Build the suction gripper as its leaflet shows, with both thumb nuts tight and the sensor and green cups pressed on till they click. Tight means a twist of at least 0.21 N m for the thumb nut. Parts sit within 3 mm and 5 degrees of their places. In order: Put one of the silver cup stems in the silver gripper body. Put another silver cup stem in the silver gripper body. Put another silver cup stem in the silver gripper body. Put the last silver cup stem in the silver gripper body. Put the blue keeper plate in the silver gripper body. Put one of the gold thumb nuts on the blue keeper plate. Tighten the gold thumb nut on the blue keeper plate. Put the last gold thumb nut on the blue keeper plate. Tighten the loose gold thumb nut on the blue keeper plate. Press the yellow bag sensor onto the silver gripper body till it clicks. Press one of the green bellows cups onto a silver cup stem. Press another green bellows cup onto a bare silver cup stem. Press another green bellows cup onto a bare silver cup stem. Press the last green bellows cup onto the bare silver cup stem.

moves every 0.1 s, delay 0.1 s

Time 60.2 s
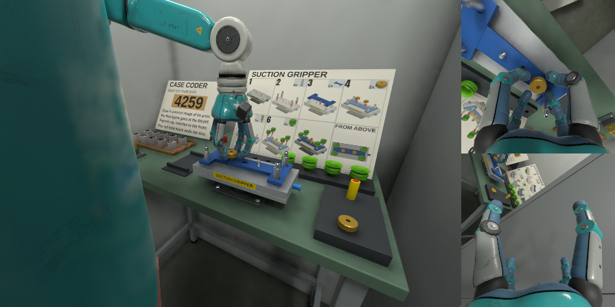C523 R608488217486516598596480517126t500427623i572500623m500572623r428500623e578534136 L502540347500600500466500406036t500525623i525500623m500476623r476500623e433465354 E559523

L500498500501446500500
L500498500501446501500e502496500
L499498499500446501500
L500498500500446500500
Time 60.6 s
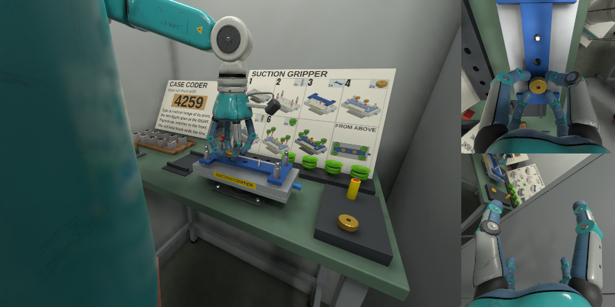C523 R608487217486516598596480517126t500427623i572500623m500572623r428500623e578533136 L502540347500600500535500406036t500525623i525500623m500476623r476500623e433464354 E559523

L499499500501446500500
L499498500501446500500
L499498499500446500500
L499498499500445501500
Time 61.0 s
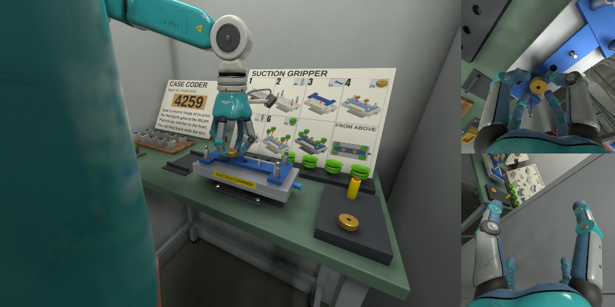C523 R608487217486516598596480517126t500427623i572500623m500572623r428500623e578534136 L502539347500600500596500472036t500525623i525500623m500476623r476500623e433464354 E559523

L499499500501446501500
L500499500501446500500
L500498499501446500500
L500498500500446500500
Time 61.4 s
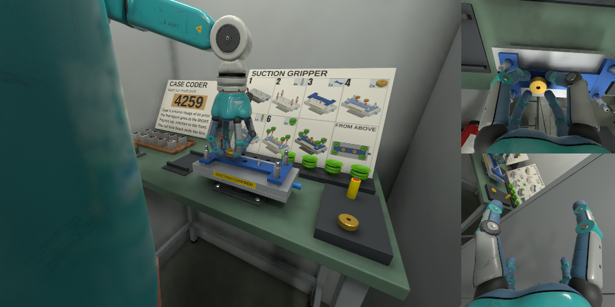C523 R608487217486516598596480517126t500427623i572500623m500572623r428500623e578534136 L502539347500600500586500551036t500525623i525500623m500476623r476500623e433464354 E559523

L500498500500446500500
L499498500500446501500
L499499499501446501500
L500499499501446500500
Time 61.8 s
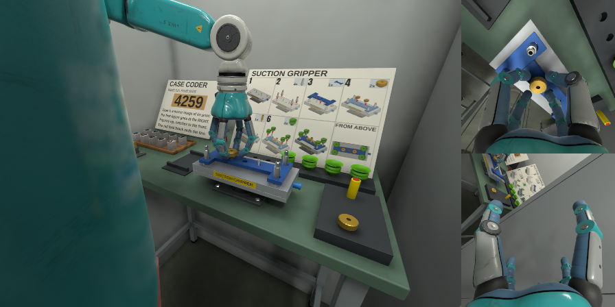C523 R608487217486516598596480517126t500427623i572500623m500572623r428500623e578534136 L502540347500600500522500598036t500525623i525500623m500476623r476500623e433465354 E559523

L500498500501446500500t500495500i495500500m500503500r504500500e501497500
L499498500500446500500i494500500m500504500
L500498500500446500500t500495500m500504500r504500500
L499498500500446501500t500495500i494500500m500504500r505500500
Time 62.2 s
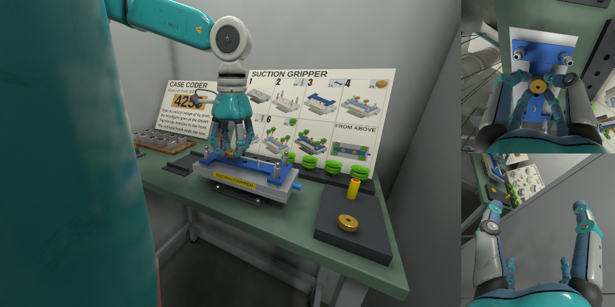C523 R608487217486516598596480517126t500427623i572500623m500572623r428500623e578534136 L502540347500600500444500583028t500520623i520500624m500479623r479500623e433464354 E559523

L499498500500453501500t500495500i494500500m500504500
L500499499500492500500t500495499i494500499m500504500r505500500
L500499499500532500500t500498499i496500498m500501499r502500499
L500499500500550499500t500493497i490500495m500508496r509500496
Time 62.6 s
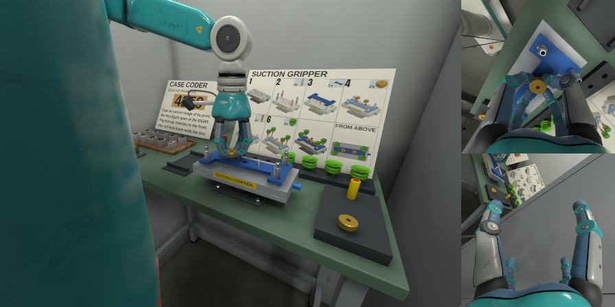C523 R608487217486516598596480517126t500427623i572500623m500572623r428500623e578534136 L502540347500600500425500567023t500517624i518500624m500481623r481500624e433465354 E559523

L500499500499554499500t500488494i483500491m500515492r516500491
L500498499500555500500t500487493i482500490m500516492r517500491
L500498499500554500500t500490495i485500493m500512495r513500494
L500498499499554499500i486500493e500496500
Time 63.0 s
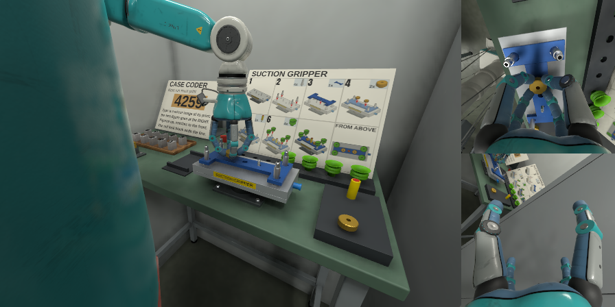C523 R608487217486516598596480517126t500427623i572500623m500572623r428500623e578534136 L502540347500600500507500600021t500516623i517500623m500482622r482500622e433465354 E559523

L500498499499554499500t500489495i484500492m500514494r515500493
L500498499500554499500t500488493i482500490m500516492r517500491
L500498499500555500500t500487493i480500489m500518491r519500490
L499498499499555500500
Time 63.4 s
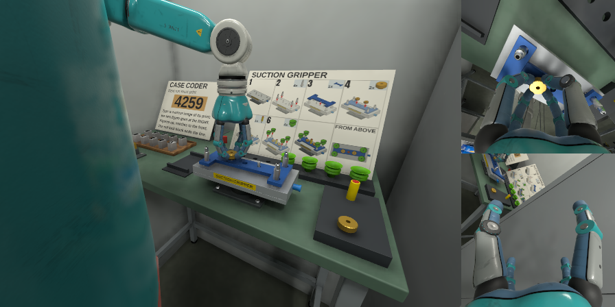C523 R608488217486516598596480517126t500427623i572500623m500572623r428500623e577534136 L502541347500600500571500571021t500516623i517500623m500482622r482500623e433465354 E559523

L499497499499554500500t500491496i486500494m500512495r513500494
L499497499500554499500
L499498499500554499500t500489494i484500492m500514493r515500492
L499498499499554500500t500490495i486500493m500512494r513500494
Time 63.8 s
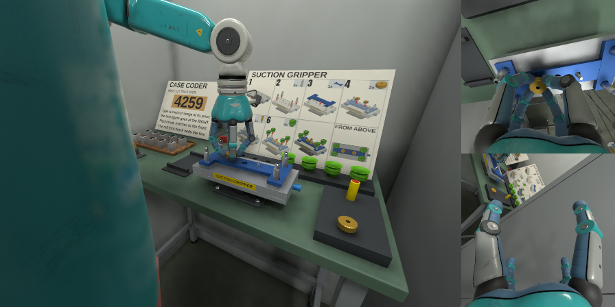C523 R608488217486516598596480517126t500427623i572500623m500572623r428500623e577534136 L502541347500600500599500486021t500517623i517500623m500482623r482500623e433465354 E559523

L499498500499554500500
L499498500499554500500t500489494i484500491m500514493r515500492e499496500
L499497500500554499500t500490495i486500493m500512494r513500493
L499497500500554499500t500489494i484500492m500514493r515500492
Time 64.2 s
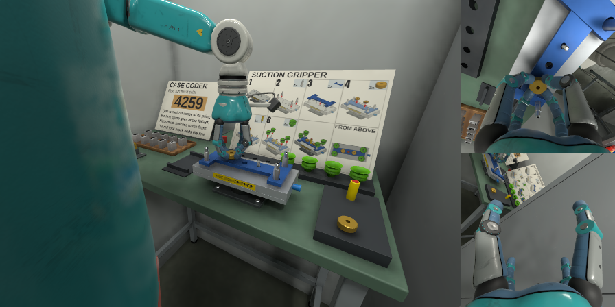C523 R608488217486516598596480517126t500427623i572500623m500572623r428500623e577534136 L502541347500600500558500418021t500516623i516500623m500482622r482500623e433465354 E559523

L499497500500554500500t500490495i486500493m500512494r513500493
L499497500500554500500
L499497500499554500500t500489494i484500492m499514493r515500492
L499497500499554500500t500487494i482500491m499516492r517500491
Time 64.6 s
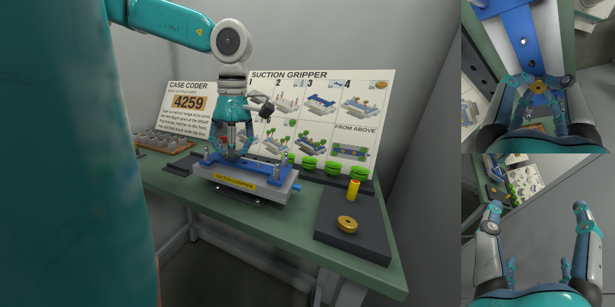C523 R608488217486516598596480517126t500427623i572500623m500572623r428500623e577534136 L502541347500600500490500400021t500517623i517500623m500482622r482500623e433465354 E559523

L499497500500554500500t500486493i481501490m499517491r519501490
L499497500500554499500
L500497501499554499500t500490495i485500493m500513494r514500493
L500497501499554500500t500497498i495500498m500505498r505500498
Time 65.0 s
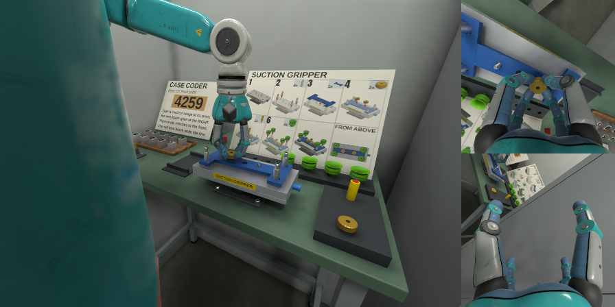C523 R608488217486516598596480517126t500427623i572500623m500572623r428500623e578534136 L502541347500600500415500447021t500516623i517500623m500482622r483500622e433465354 E559523

L500497500500550500500t500501500i501500500m500499500r499500500e501498500
L500497500500531500500t500502500i502500500m500498500r498500500
L500498500500511500500t500503500i503500500m500497500r497500500
L500498500500502500500t500504500i504500500m500496500r496500500
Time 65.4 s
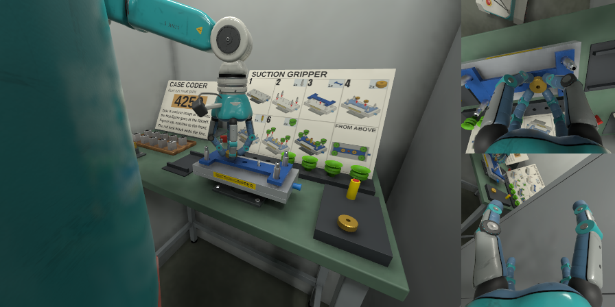C523 R608488217486516598596480517126t500427623i572500623m500572623r428500623e578534136 L502540347500600500400500492025t500519623i519500624m500481623r481500623e433464354 E559523

Lt500505499i506500499m500495500r495500500
Li504500499
L499499499t500502500
L499499499500496500500i501500500
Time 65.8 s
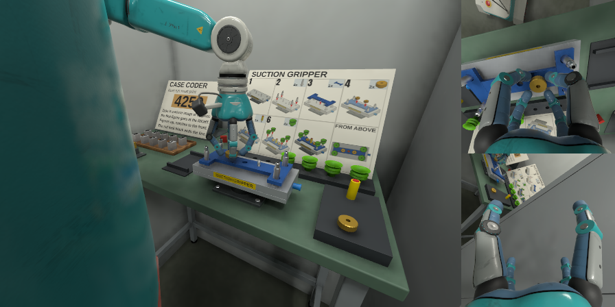C523 R608487217486516598596480517126t500427623i572500623m500572623r428500623e578534136 L502540347500600500400500493035t500524623i524500623m500476623r476500623e433465354 E559523

L499499500500477500500
L499499500501457500500
L499499500501448500500
L500498499500447500500
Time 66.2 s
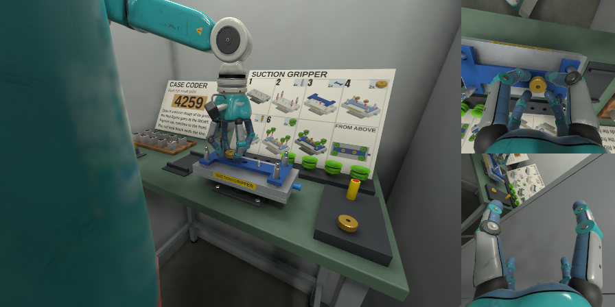C523 R608488217486516598596480517126t500427623i572500623m500572623r428500623e578534136 L502540347500600500418500443036t500524623i524500623m500475623r476500623e433465354 E559523

L500498500500446500500
L500499500501445501500e500498501
L499499500501446501500
L500498499500446500500
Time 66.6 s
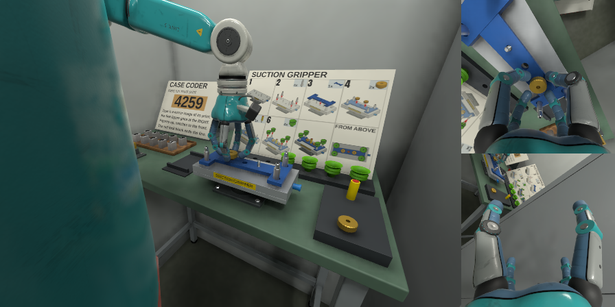C523 R608488217486516598596480517126t500427623i572500623m500572623r428500623e577534136 L502541347500600500485500401036t500524623i524500623m500475623r476500623e433465355 E559523

L499498499500446500500
L499498500501446500500
L500498500501446500500
L500498499500446500500
